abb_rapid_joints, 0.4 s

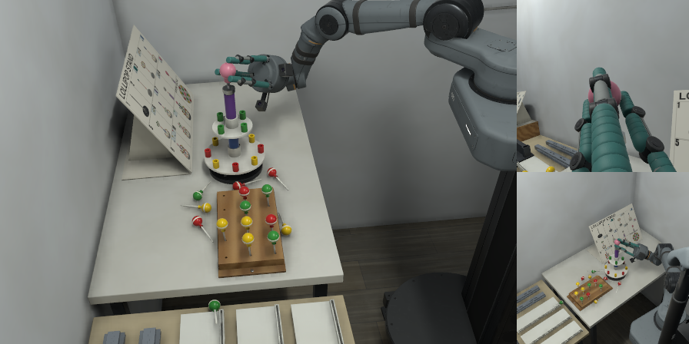R joints 49 -17 95 61 47 147 112, 671 -127 299, 54 71 45, 49 -70 51, 36. Torso joints 846. Base. Camera 522 1007 906, 6 -77 -63, -100 -4 -4
MoveAbsJ [49.2,-17.2,94.9,61.0,47.2,146.8,111.6], vmax, fine, tool0;
g_MoveTo 35.5;
Set_torso [845.6];
Set_base [0.0,0.0,0.0];

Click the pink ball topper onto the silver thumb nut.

MoveAbsJ [48.6,-16.4,95.1,60.9,47.7,146.5,112.8], vmax, fine, tool0;
g_MoveTo 29.5;
Set_base [0.0,-0.1,0.0];
